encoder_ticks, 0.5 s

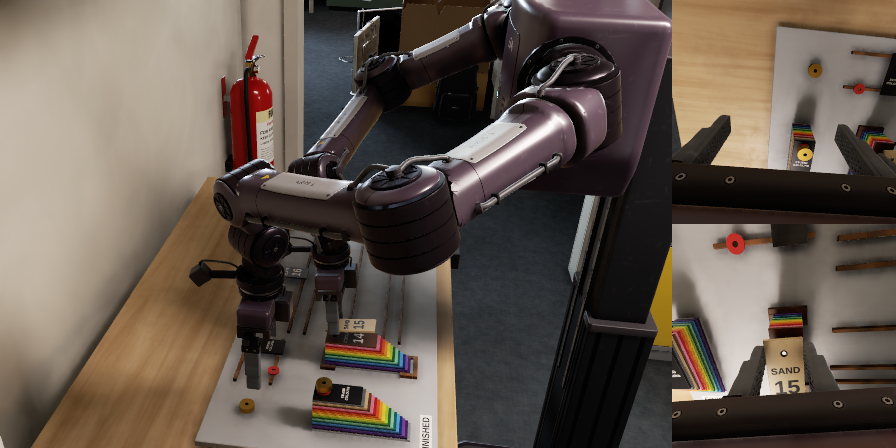R joints 62 6 -96 75 -70 -17 155, 381 58 847, -10 10 -99, 1 -100 -10, 39. L joints 76 53 -96 95 -74 -10 133, 466 267 934, 0 0 -100, 2 -100 0, 110. Torso joints 850. Base. Camera 262 1047 1632, 11 -86 -50, -99 -14 3
2751,2118,951,2907,1251,1849,3813,39,2912,2650,959,3133,1211,1932,3558,110,850,0,0,2048

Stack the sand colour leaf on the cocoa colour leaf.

2751,2122,952,2910,1252,1849,3812,33,2912,2650,959,3133,1211,1931,3558,110,850,0,0,2048
